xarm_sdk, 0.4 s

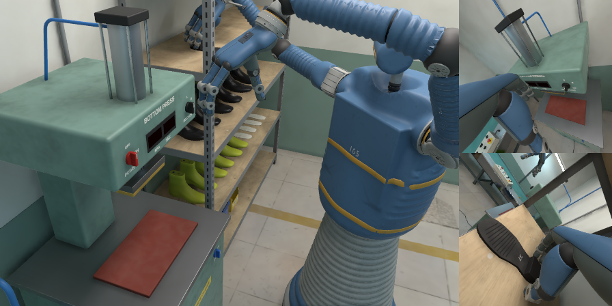R 465 -839 1367, 36 -21 -91, 69 72 10, 82, tips 26 17 198, 37 127 200, 7 123 200, -22 125 194. L 670 -2 1435, 0 0 -100, -100 0 0, 154, tips 26 17 196, 37 -167 198, 7 -168 200, -22 -169 194. Camera 1125 954 1897, -36 -77 -52, -91 41 2
right.set_servo_cartesian([465.3, -838.7, 1366.9, 173.4, 23.9, 133.3])
right.set_gripper_position(456)
right.move_thumb(26.0, 16.6, 198.3)
right.move_index(36.6, 126.5, 199.9)
right.move_middle(7.3, 123.5, 199.7)
right.move_ring(-21.7, 124.5, 193.7)
left.set_servo_cartesian([670.5, -1.7, 1435.4, 179.9, 0.1, -90.0])
left.set_gripper_position(850)
left.move_thumb(26.4, 17.3, 196.4)
left.move_index(37.1, -167.0, 198.5)
left.move_middle(7.1, -167.7, 199.6)
left.move_ring(-22.1, -168.5, 193.7)

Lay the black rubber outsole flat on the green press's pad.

right.set_servo_cartesian([466.4, -838.5, 1365.7, 173.0, 24.1, 133.3])
right.set_gripper_position(374)
right.move_thumb(26.5, 24.3, 198.2)
right.move_index(36.6, 117.3, 200.0)
right.move_middle(7.4, 115.2, 199.7)
right.move_ring(-21.7, 116.3, 193.8)
left.set_servo_cartesian([670.8, -2.1, 1435.3, 179.9, 0.1, -90.0])
